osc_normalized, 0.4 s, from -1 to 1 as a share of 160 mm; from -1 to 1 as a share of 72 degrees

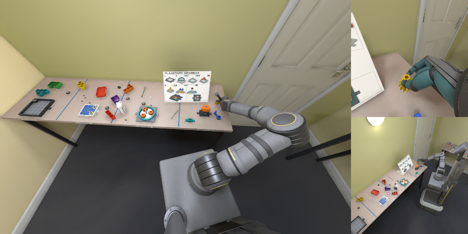R 512 -297 83, 62 19 -76, 30 -95 0, 5, tips 13 27 104, 14 51 105, 5 38 53. Base. Camera 9 141 716, 55 -13 -82, -23 -97 0

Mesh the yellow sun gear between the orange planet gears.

[0.124, 0.548, 0.171, 0.000, 0.005, 0.097, 1.00, 0.000, 0.000, 0.000, 0.000, 0.000, 0.000, 0.000, 0.000, 0.000, 0.000, 0.000, 0.000]
